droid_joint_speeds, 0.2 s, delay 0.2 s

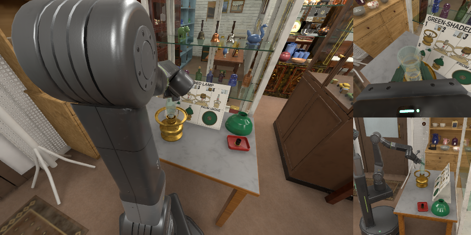R joints 30 10 93 39 35 129, 517 -228 289, 78 -3 -63, -5 -100 -1, 39. Torso joints 330. Camera -89 -32 643, 73 -28 -62, -36 -93 0

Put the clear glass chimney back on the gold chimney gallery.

[0.00, -0.01, 0.01, 0.00, 0.00, 0.00, 0.75, 0.000]
